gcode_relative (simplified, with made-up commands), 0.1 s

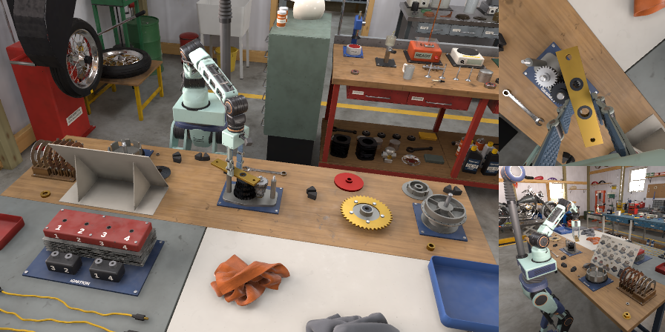R 555 312 185, 0 -1 -100, 89 -46 0, 43. Base. Camera 1823 559 1111, -81 -12 -58, -17 99 3

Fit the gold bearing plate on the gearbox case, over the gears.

G91 G1 X-10.0 Y13.2 Z-0.1 A0.1 B0.2 C7.1 S33.6
